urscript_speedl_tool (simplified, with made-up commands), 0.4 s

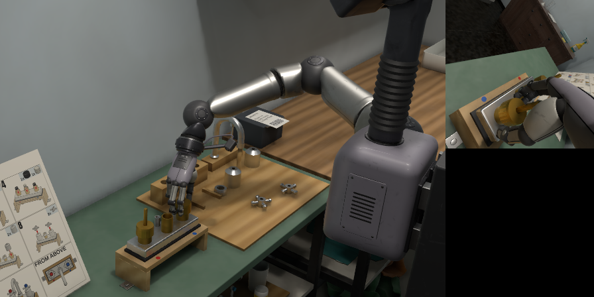R -32 805 1322, 1 100 2, -36 2 -93, 48, tips 13 9 105, 20 69 105, 5 69 106, -8 34 55. Base. Camera 928, 3 45 89, 100 -7 0

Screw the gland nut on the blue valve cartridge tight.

speedl(in_tool([0.001, 0.001, 0.001, 0.01, 0.00, -0.25]), a=5)
rq_move(103)
set_thumb([0.000, 0.000, 0.000])
set_index([0.000, 0.000, 0.000])
set_middle([0.000, 0.000, 0.000])
set_ring([0.000, 0.000, 0.000])
set_base([0.000, 0.000, 0.000])
